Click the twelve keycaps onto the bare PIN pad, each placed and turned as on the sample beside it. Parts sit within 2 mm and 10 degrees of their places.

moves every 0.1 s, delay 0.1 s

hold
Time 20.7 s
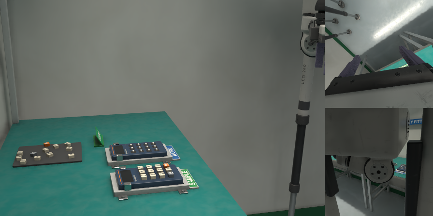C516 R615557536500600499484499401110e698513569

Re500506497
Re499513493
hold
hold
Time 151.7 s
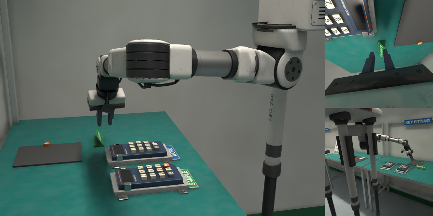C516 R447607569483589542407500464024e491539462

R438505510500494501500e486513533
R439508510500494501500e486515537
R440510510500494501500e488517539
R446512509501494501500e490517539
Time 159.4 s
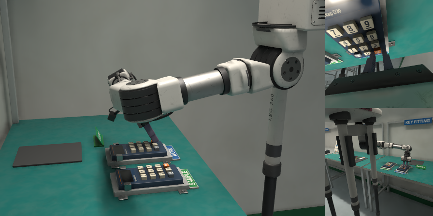C516 R492621566546588511477499597020e487563472

R501495500
R501496499
hold
R500499500
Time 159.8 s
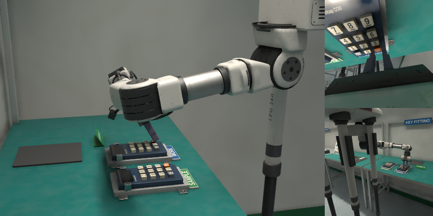C516 R493619566546588511477499597020e487562472

R500499500500500500480
hold
R500500500
hold
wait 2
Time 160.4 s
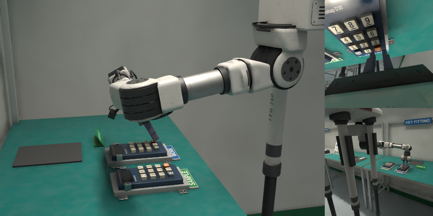C516 R493619566546588511477499597020e487562472

hold
hold
hold
R500502500
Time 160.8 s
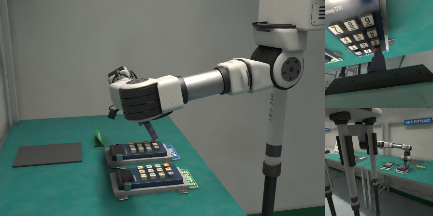C516 R493619566546588511477499597000e487562472

R501504500
R501506500e500500500
R500508500
R500511499
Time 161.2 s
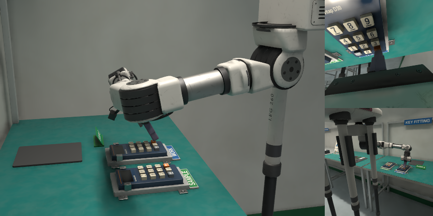C516 R493620566546588511477499597000e487562472

R500513499
hold
hold
R500506500
R500500500
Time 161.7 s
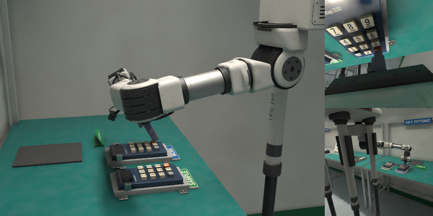C516 R493620566546588512477499597000e487562472

R500493500
R500486500500500501540e499489498
R497477499500500501540e498485500
R492471498500500500540e498484500
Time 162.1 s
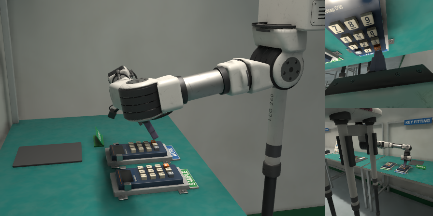C516 R493618566546588511477499597000e487561472

R485466496500500500540e498481500
R479462495500500500540
R478461495500500500540
R479464495500500500540
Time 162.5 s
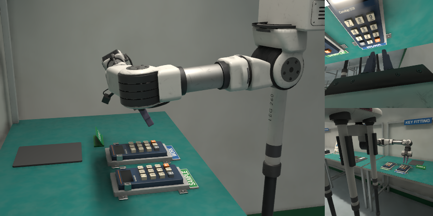C516 R487604565545588511477499597026e486553472

R483471496500500500529e498484503
R488479497e499487503
R494489499
R498497499
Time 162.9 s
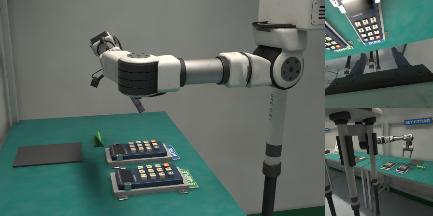C516 R481592563546588512477499597070e486547472

hold
hold
hold
hold
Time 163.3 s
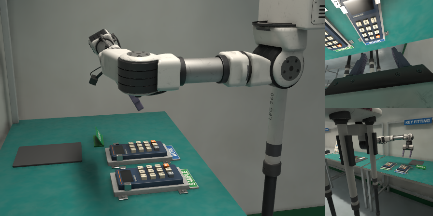C516 R480590563546588512477499597070e486546472

hold
hold
hold
hold
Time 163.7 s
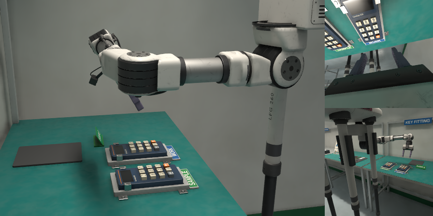C516 R480590563546588512477499597070e486546472

done
